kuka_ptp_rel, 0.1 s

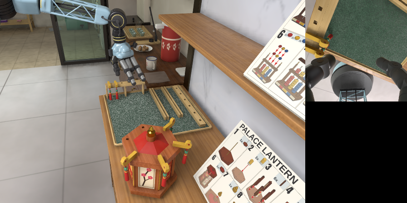R joints -44 61 -74 89 57 74 56, 795 12 993, 1 -7 -100, -4 -100 7, 77, tips 0 -51 176, 30 123 158, 0 49 178, -30 125 157. Torso joints 477. Base. Camera 174 -806 1533, 59 57 -57, 71 -70 3

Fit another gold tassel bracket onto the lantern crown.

PTP_REL {A1 -0.78, A2 1.41, A3 -0.40, A4 -1.61, A5 1.16, A6 1.66, A7 7.60}
GRIP(76.5)
